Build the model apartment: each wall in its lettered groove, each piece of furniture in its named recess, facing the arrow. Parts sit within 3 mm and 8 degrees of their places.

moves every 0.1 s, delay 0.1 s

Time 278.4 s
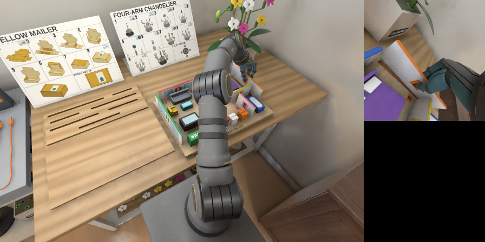C553 R579634415513598487590494543004t513530605i519546606m503547605e524578335

hold
hold
hold
R499500500t500507498m500498499
hold
R499501500
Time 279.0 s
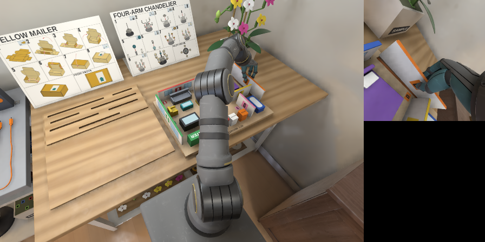C553 R580634414513598485589496546004t513530605i519546606m503547605e525577334

R500503500
R500505500
R501505499499500500500
R501504498
R501503499498500500500
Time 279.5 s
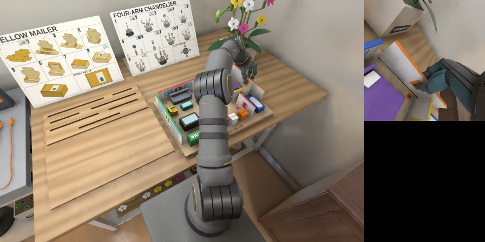C553 R580636414513598485589496546004t513530605i518546606m503547605e524577334

R500504500498500499500
R499504502498500499500
R498505502498500499500
hold
R500500500500500500500
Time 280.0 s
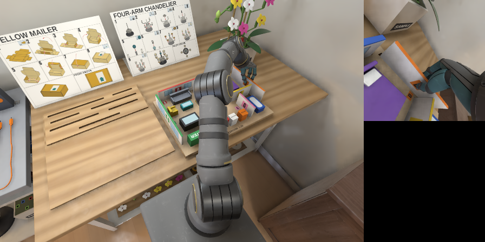C553 R576637411513597482590496544004t512530605i518546606m503547605e520578333

hold
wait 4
Rt503507498
R499499501
R498498503500500499500
R497498504
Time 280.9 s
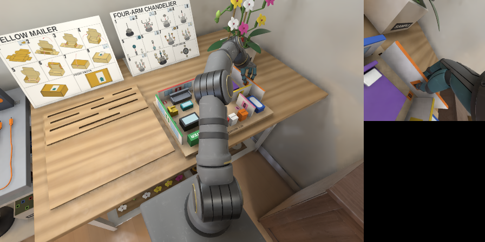C553 R580637414514597482589496546004t513530605i518546606m503547605e525579335

R498500503501501500500
R500503500502501501500
R501505499503500502500
R501504499
hold
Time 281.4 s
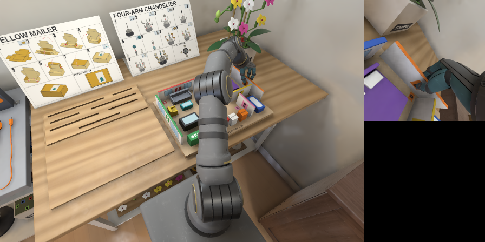C553 R576637411513598483590495544004t513530605i518546606m503547605e519578333

R500501500
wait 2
Rt501504499i499497499
R500500500t500501500i500499500m500499500
Rt500499500i500501500m500501500
Rt500499500i500502500m500502500
Rt500498500i500502500m500503500
Rt500497500i500503500m500503500
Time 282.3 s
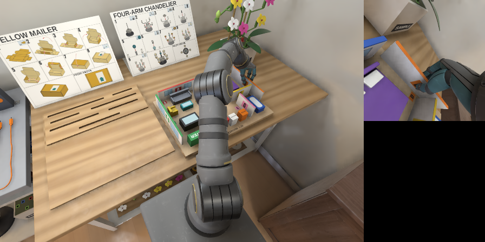C553 R580638414513598485589496545007t512528605i518547606m503548605e524578335

Rt500495500i500507500m500505500
Rt501497499i500506499
hold
hold
hold
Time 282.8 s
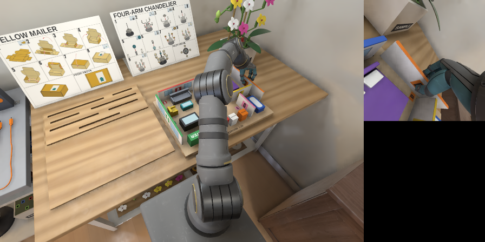C553 R580638414513598485589496545017t513524604i518554605m503554605e524578335

R500490500i499500500
R500479500t500501500
R500462500
R499451500t500497500i500503500m500504500
R499445500t500491500i500509500m500509500
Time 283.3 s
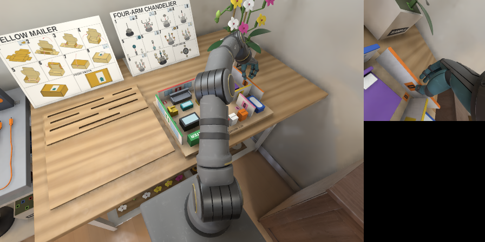C553 R580632414513598485589496545017t513525604i517554605m503554605e525577334

R499449500t500485500i500514500m500514500
R500460500t500482500i500517500m500516500
R500472500t500485500i500514500m500514500
R500485500
hold
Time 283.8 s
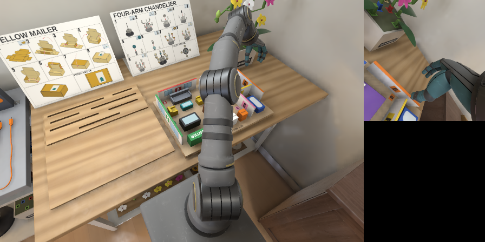C553 R580611414513598485589496545056t513505604i518574605m503574605e528574333

R500499500
hold
hold
hold
hold
